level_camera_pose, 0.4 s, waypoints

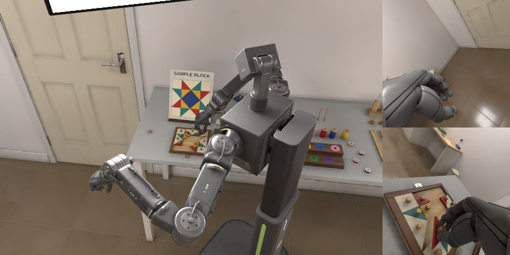R 46 1133 1308, 1 100 0, -98 1 -22, 4, tips 13 30 104, 21 47 106, 5 46 105, -8 35 49, -18 34 45. L -325 953 775, 0 100 0, 89 1 -45, 17, tips 13 -25 104, 20 -54 105, 5 -54 105, -8 -33 56, -18 -33 50. Base. Camera 1200, -1 65 76, 100 1 0
R511783577501600500402501478004t500500500i500500500m500500500r500500500l500500500 L419738444500600500589501455017t500500500i500500500m500500500r500500500l500500500 B500500500

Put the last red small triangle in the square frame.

R511785576500600500403500475000t501504499i498496498m500498499l501500501 Lt500501500i500499500
